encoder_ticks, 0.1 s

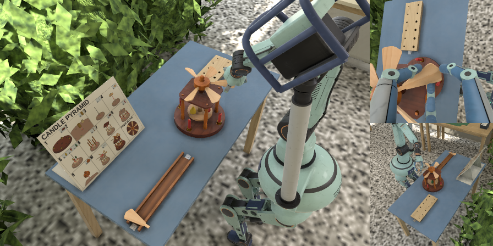R joints 6 -16 141 -44 33 -123, 302 -129 241, 28 -42 -86, -82 36 -44, 41, tips 0 -30 146, 24 13 146, -25 13 146. Torso joints 195. Base. Camera -83 868 1186, 35 -55 -76, -84 -54 1
2113,1863,3650,1552,2420,645,41,0,-30,146,24,13,146,-25,13,146,195,0,0,2048

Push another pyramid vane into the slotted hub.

2112,1864,3644,1568,2422,626,26,0,-22,144,15,8,143,-15,6,142,195,0,0,2048
